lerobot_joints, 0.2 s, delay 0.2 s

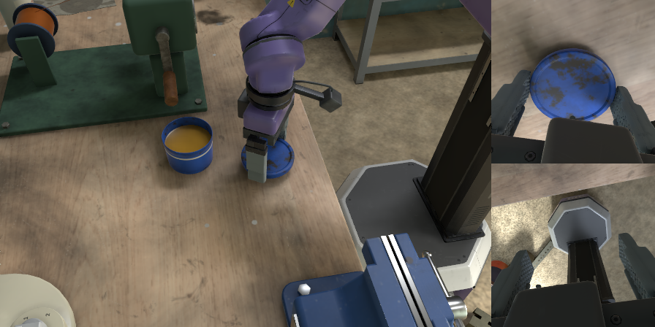R joints 105 19 106 94 53 140 -154, 425 -12 284, 0 0 -100, 0 -100 0, 94. L joints 134 -11 -7 96 32 -47 -32, 531 240 25, 0 0 -100, -52 -85 0, 88. Torso joints 757. Camera 645 738 601, -10 -64 -76, -99 17 -1
{"right_j1.pos": 105.3, "right_j2.pos": 19.4, "right_j3.pos": 105.8, "right_j4.pos": 94.2, "right_j5.pos": 52.7, "right_j6.pos": 140.4, "right_j7.pos": -154.5, "right_grip.pos": 100, "left_j1.pos": 134.1, "left_j2.pos": -10.6, "left_j3.pos": -7.4, "left_j4.pos": 95.7, "left_j5.pos": 32.2, "left_j6.pos": -47.1, "left_j7.pos": -32.3, "left_grip.pos": 94, "t1.pos": 756.8}

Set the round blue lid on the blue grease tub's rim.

{"right_j1.pos": 105.3, "right_j2.pos": 19.3, "right_j3.pos": 105.8, "right_j4.pos": 94.0, "right_j5.pos": 52.7, "right_j6.pos": 140.4, "right_j7.pos": -154.6, "right_grip.pos": 100, "left_j1.pos": 138.3, "left_j2.pos": -9.9, "left_j3.pos": -7.7, "left_j4.pos": 88.9, "left_j5.pos": 34.5, "left_j6.pos": -56.5, "left_j7.pos": -28.1, "left_grip.pos": 83, "t1.pos": 756.8}
